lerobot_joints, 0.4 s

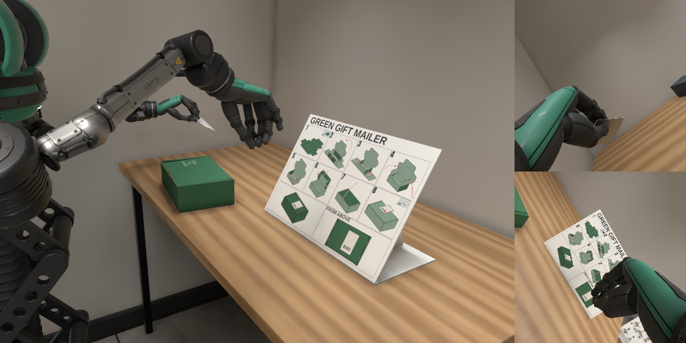R joints 26 57 -15 122 55 -69 0, 499 -243 1062, 26 -9 -96, 81 56 17, 0, tips 14 42 124, 21 51 126, 5 50 125, -12 51 121, -27 87 109. L joints 2 17 34 91 94 -39 -76, 534 468 969, 81 -7 -59, -58 6 -81, 0, tips 16 -41 123, 21 -52 125, 4 -53 124, -12 -48 121, -28 -50 109. Torso joints 325. Base. Camera 239 -977 1265, 33 89 -32, 94 -34 1
{"right_j1.pos": 26.4, "right_j2.pos": 57.1, "right_j3.pos": -15.2, "right_j4.pos": 121.9, "right_j5.pos": 54.8, "right_j6.pos": -68.5, "right_j7.pos": 0.0, "right_grip.pos": 0, "right_thumb_x.pos": 14.4, "right_thumb_y.pos": 41.6, "right_thumb_z.pos": 123.5, "right_index_x.pos": 21.4, "right_index_y.pos": 51.1, "right_index_z.pos": 125.7, "right_middle_x.pos": 4.5, "right_middle_y.pos": 49.9, "right_middle_z.pos": 125.0, "right_ring_x.pos": -12.3, "right_ring_y.pos": 51.0, "right_ring_z.pos": 121.5, "right_little_x.pos": -27.4, "right_little_y.pos": 86.9, "right_little_z.pos": 109.1, "left_j1.pos": 1.9, "left_j2.pos": 16.7, "left_j3.pos": 34.1, "left_j4.pos": 91.2, "left_j5.pos": 94.0, "left_j6.pos": -38.7, "left_j7.pos": -76.4, "left_grip.pos": 0, "left_thumb_x.pos": 15.6, "left_thumb_y.pos": -41.0, "left_thumb_z.pos": 123.1, "left_index_x.pos": 21.4, "left_index_y.pos": -52.0, "left_index_z.pos": 125.1, "left_middle_x.pos": 4.1, "left_middle_y.pos": -53.0, "left_middle_z.pos": 124.2, "left_ring_x.pos": -12.4, "left_ring_y.pos": -47.9, "left_ring_z.pos": 120.7, "left_little_x.pos": -28.0, "left_little_y.pos": -50.4, "left_little_z.pos": 109.2, "t1.pos": 325.4, "forward.pos": 0.0, "left.pos": 0.0, "turn_left.pos": 0.0}

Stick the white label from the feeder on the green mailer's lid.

{"right_j1.pos": 34.2, "right_j2.pos": 44.9, "right_j3.pos": -27.9, "right_j4.pos": 118.3, "right_j5.pos": 49.5, "right_j6.pos": -70.7, "right_j7.pos": -0.7, "right_grip.pos": 0, "right_thumb_x.pos": 14.9, "right_thumb_y.pos": 44.1, "right_thumb_z.pos": 123.2, "right_index_x.pos": 21.4, "right_index_y.pos": 48.7, "right_index_z.pos": 125.2, "right_middle_x.pos": 4.1, "right_middle_y.pos": 48.9, "right_middle_z.pos": 125.0, "right_ring_x.pos": -12.3, "right_ring_y.pos": 51.2, "right_ring_z.pos": 121.5, "right_little_x.pos": -27.4, "right_little_y.pos": 87.0, "right_little_z.pos": 109.1, "left_j1.pos": -3.4, "left_j2.pos": 12.4, "left_j3.pos": 32.1, "left_j4.pos": 97.0, "left_j5.pos": 99.8, "left_j6.pos": -42.5, "left_j7.pos": -76.2, "left_grip.pos": 0, "left_thumb_x.pos": 15.6, "left_thumb_y.pos": -49.0, "left_thumb_z.pos": 120.1, "left_index_x.pos": 20.3, "left_index_y.pos": -44.0, "left_index_z.pos": 122.1, "left_middle_x.pos": 4.0, "left_middle_y.pos": -50.9, "left_middle_z.pos": 123.2, "left_ring_x.pos": -11.7, "left_ring_y.pos": -47.1, "left_ring_z.pos": 120.4, "left_little_x.pos": -28.0, "left_little_y.pos": -50.4, "left_little_z.pos": 109.2, "t1.pos": 325.5, "forward.pos": -0.2, "left.pos": 0.0, "turn_left.pos": 0.0}
